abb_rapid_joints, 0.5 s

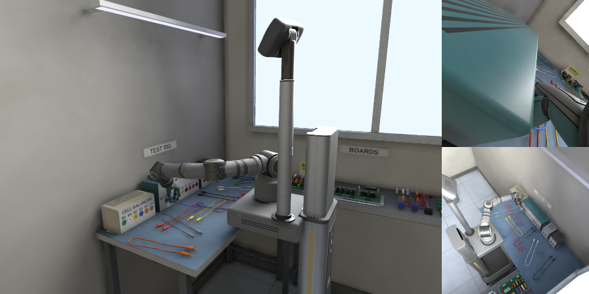R joints -63 87 -80 71 49 79 99, 530 112 51, 10 4 -99, -15 -99 -5, 7, tips 10 30 104, 18 49 106, 3 50 105. Torso joints 576. Base. Camera -378 1134 625, 50 -84 -22, -86 -51 -2
MoveAbsJ [-63.2,87.1,-79.7,71.4,49.0,79.3,99.5], vmax, fine, tool0;
g_MoveTo 6.6;
Set_thumb [10.0,30.2,104.3];
Set_index [18.2,49.1,106.1];
Set_middle [3.5,49.7,105.1];
Set_torso [575.7];
Set_base [0.0,0.0,0.0];

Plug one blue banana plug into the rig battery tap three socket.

MoveAbsJ [-65.2,86.8,-79.5,74.6,49.3,77.7,98.8], vmax, fine, tool0;
g_MoveTo 0.0;
Set_thumb [14.0,46.0,99.3];
Set_index [17.2,36.2,101.2];
Set_middle [3.6,43.7,103.1];
